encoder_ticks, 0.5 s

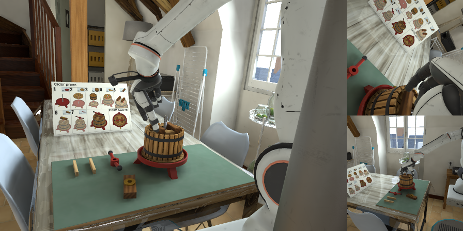R joints -20 4 117 -61 43 37, 609 80 224, 2 -34 -94, 100 1 2, 68, tips 21 5 177, 22 128 178, 9 62 105, -14 57 94, -30 56 84. Torso joints 461. Base. Camera -160 338 463, 88 -40 -25, -39 -92 9
1826,2090,3380,1353,2532,2464,68,21,5,177,22,128,178,9,62,105,-14,57,94,-30,56,84,461,0,0,2048

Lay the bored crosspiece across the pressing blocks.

1826,2090,3381,1353,2532,2465,136,21,-16,175,33,146,178,9,139,178,-14,57,94,-30,55,84,461,0,0,2048
